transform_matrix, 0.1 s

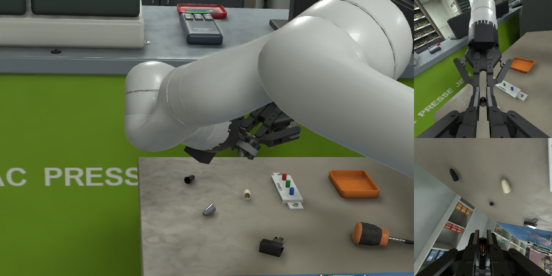R 378 -466 108, 65 54 -54, -76 55 -36, 13. L 393 -432 130, -41 -81 -42, -76 56 -34, 11. Camera 493 597 525, -5 -93 -36, -100 3 5
right matrix: -0.105 -0.756 0.646 0.378 -0.641 0.548 0.537 -0.466 -0.761 -0.357 -0.542 0.108; gripper: 0.013
left matrix: -0.509 -0.757 -0.410 0.393 -0.177 0.558 -0.811 -0.432 0.842 -0.340 -0.418 0.130; gripper: 0.011

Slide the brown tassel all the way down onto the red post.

right matrix: -0.105 -0.756 0.646 0.378 -0.641 0.548 0.538 -0.466 -0.760 -0.357 -0.542 0.108; gripper: 0.030
left matrix: -0.510 -0.757 -0.409 0.393 -0.176 0.557 -0.812 -0.433 0.842 -0.342 -0.417 0.130; gripper: 0.000
